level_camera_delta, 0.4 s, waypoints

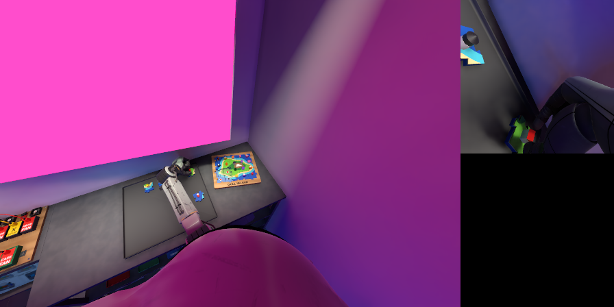R -263 825 564, 45 85 29, -45 -6 89, 11, tips 20 35 149, 21 78 150, 8 52 89, -13 48 80. Base. Head 9 50. Camera 868, 0 76 65, 100 0 0

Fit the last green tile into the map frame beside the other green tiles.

R500508500500500500491t500506500i501493500m499501499r500500500 B500500500
